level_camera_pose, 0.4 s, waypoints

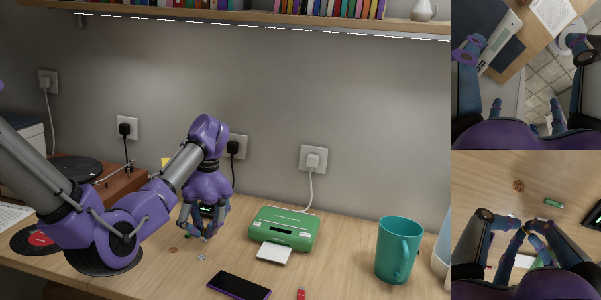R -27 593 979, 0 100 0, 74 0 67, 27, tips 0 -26 169, 10 -1 179, 0 20 164, -9 0 178. L -858 278 1135, 0 100 0, 94 0 -35, 195, tips 0 110 179, 110 0 179, 0 -110 179, -110 0 179. Camera 647, 2 35 94, 100 -4 0
R493648495500600500574500567027t500500500i500500500m500500500r500500500 L285569534500600500594500465195t500500500i500500500m500500500r500500500

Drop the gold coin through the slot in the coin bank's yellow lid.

R488631509500600503557497582026i497501498m500499499r502501499
